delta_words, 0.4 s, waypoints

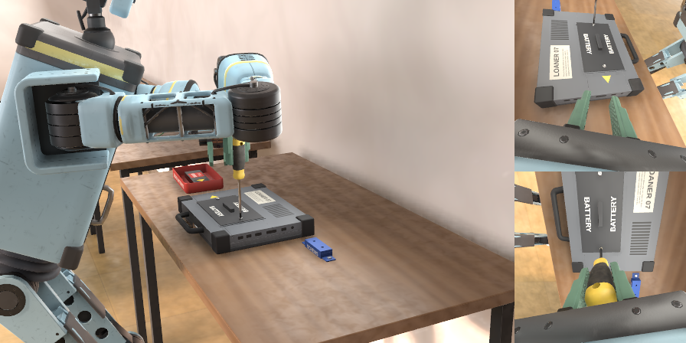R -66 382 1444, -3 100 3, 83 1 56, 32. L -132 465 1733, 4 64 -76, -100 1 -4, 30. Base. Camera 584, -1 28 96, 100 5 0

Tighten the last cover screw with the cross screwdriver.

R right 1 down 2 cw 53 close 32 L right 0
